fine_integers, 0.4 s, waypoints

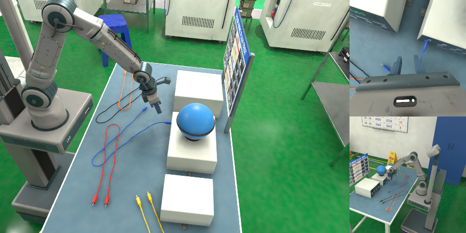R 543 132 93, 27 14 -95, 47 -88 0, 32. Base. Camera 714 -713 904, -7 71 -71, 98 18 7
54324,13186,9284,-29402,-7343,-4661,3235,0,0,0

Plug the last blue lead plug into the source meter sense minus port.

48908,17484,8663,-26371,-13485,-4137,3235,-7,0,1
